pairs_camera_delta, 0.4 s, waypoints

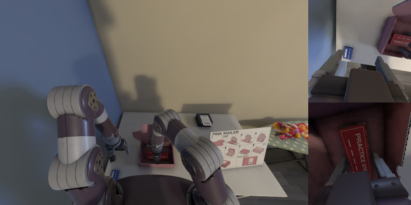R 19 398 804, 0 73 69, -2 69 -73, 71. L -213 305 666, 0 72 69, 100 1 -1, 94. Base. Camera 1650, 0 -73 -69

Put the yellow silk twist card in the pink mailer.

R: position x=+24 y=-51 z=-50 rotation rx=+0.2 ry=+0.1 rz=+0.2 | L: position x=+0 y=+0 z=+0 rotation rx=+0.6 ry=-0.1 rz=+0.1 | base forward=+0 left=+0 turn_left=+0.0
